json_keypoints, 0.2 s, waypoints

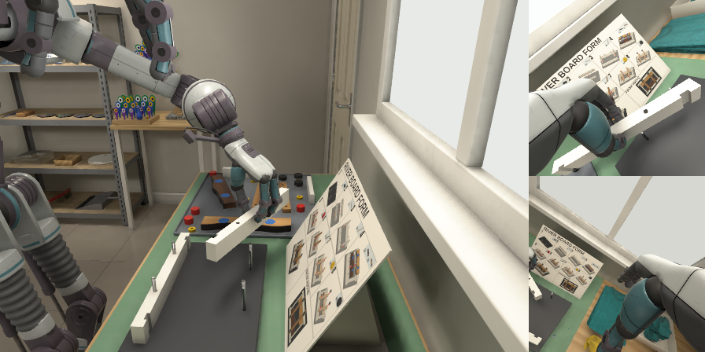R 498 -461 532, 0 0 -100, 100 0 0, 119, tips 21 -14 152, 30 130 154, 6 130 155. L 632 -84 165, -1 -1 -100, -90 44 0, 18, tips 22 -38 153, 34 -76 154, 9 -76 155. Base. Camera 699 -873 561, -5 93 -36, 100 5 -1
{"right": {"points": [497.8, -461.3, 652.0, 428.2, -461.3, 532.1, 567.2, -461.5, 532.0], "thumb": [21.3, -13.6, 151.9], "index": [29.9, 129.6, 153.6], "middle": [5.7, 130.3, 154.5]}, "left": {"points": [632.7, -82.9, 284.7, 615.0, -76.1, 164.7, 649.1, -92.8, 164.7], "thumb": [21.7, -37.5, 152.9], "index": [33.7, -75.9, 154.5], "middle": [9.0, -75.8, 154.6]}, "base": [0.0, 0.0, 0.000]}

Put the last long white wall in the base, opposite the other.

{"right": {"points": [497.6, -461.5, 652.3, 428.1, -461.3, 532.3, 567.1, -461.5, 532.4], "thumb": [21.2, -13.5, 151.9]}, "left": {"points": [633.5, -124.0, 284.7, 622.8, -121.1, 164.7, 644.9, -127.5, 164.7], "thumb": [24.5, -64.6, 143.7], "index": [31.4, -61.5, 149.5], "middle": [7.9, -61.5, 148.4]}, "base": [-0.1, 0.1, 0.000]}
